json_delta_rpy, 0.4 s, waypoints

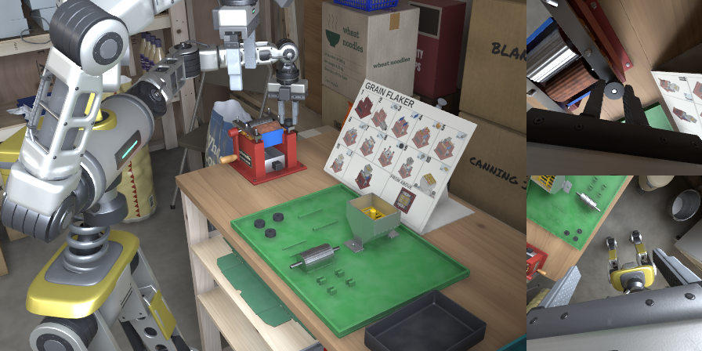R 339 39 506, 0 0 -100, 0 -100 0, 110. L 326 634 163, 0 0 -100, 100 -10 0, 28. Base. Camera 564 -904 817, -18 86 -48, 98 18 -5

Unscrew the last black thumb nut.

{"right": {"position": {"x": 0.0, "y": 0.2, "z": 0.2}}, "left": {"rotation": {"roll": 0.0, "pitch": 0.0, "yaw": 56.2}, "grip": 0.00}}
